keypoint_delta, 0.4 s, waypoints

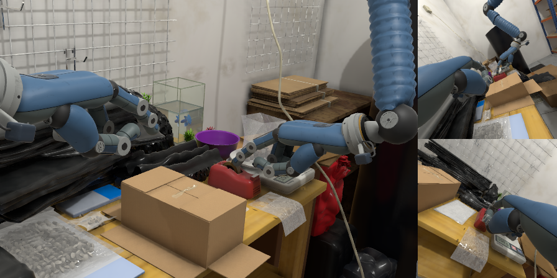R 186 450 986, -31 92 23, -74 -39 55, 0, tips 56 124 152, 50 175 194, 9 64 103, -18 60 95. L -146 291 673, 22 89 40, -43 46 -78, 0, tips 56 -124 151, 50 -176 193, 9 -65 103, -18 -60 95. Camera 493, 2 33 94, 100 -6 0

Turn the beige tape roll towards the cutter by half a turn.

R496479504503501498502502498t500500500i500500500m500500500r500500500 L500500500t500500500i500500500m500500500r500500500
